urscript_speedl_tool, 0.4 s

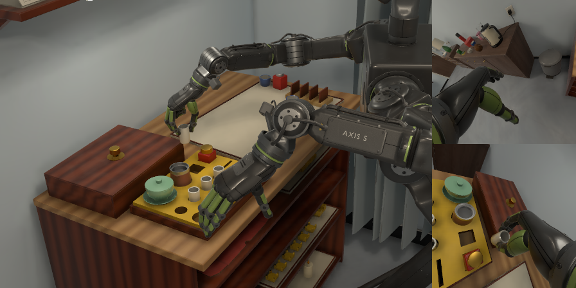R -142 813 1565, -1 100 0, -98 -1 -21, 24, tips 15 27 124, 25 65 125, 6 66 125, -10 43 56, -22 41 51. L 1 653 892, 0 100 0, 98 0 21, 96, tips 15 12 123, 21 -106 124, 4 -106 125, -13 -107 122, -28 -104 102. Base. Camera 1750, -3 49 87, 100 6 0

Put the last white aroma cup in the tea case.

speedl(in_tool([0.230, 0.057, 0.000, 0.00, 0.00, -0.23]), a=5) # right
rq_move(231) # right
set_thumb([0.000, 0.000, 0.000]) # right
set_index([0.000, 0.000, 0.000]) # right
set_middle([0.000, 0.000, 0.000]) # right
set_ring([0.000, 0.000, 0.000]) # right
set_little([0.000, 0.000, 0.000]) # right
speedl(in_tool([-0.001, -0.001, 0.000, 0.00, 0.00, 0.00]), a=5) # left
rq_move(0) # left
set_thumb([0.000, 0.000, 0.000]) # left
set_index([0.000, 0.000, 0.000]) # left
set_middle([0.000, 0.000, 0.000]) # left
set_ring([0.000, 0.000, 0.000]) # left
set_little([0.000, 0.000, 0.000]) # left
set_base([0.000, 0.000, 0.000])
